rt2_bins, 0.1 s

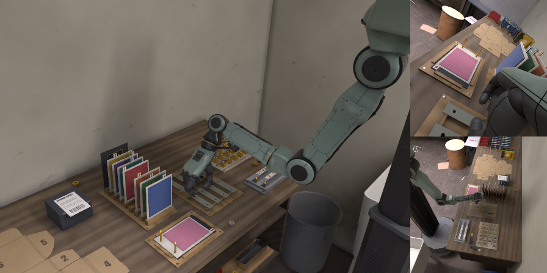R 485 282 52, -5 -4 -100, -13 99 -4, 17, tips 22 31 129, 23 82 130, 8 52 90, -14 48 80. Base. Camera -426 928 899, 71 -51 -48, -57 -82 3

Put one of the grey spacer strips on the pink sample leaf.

0 128 128 123 130 126 132 218 128 128 128 128 128 128 128 128 128 128 128 128 128 128 128
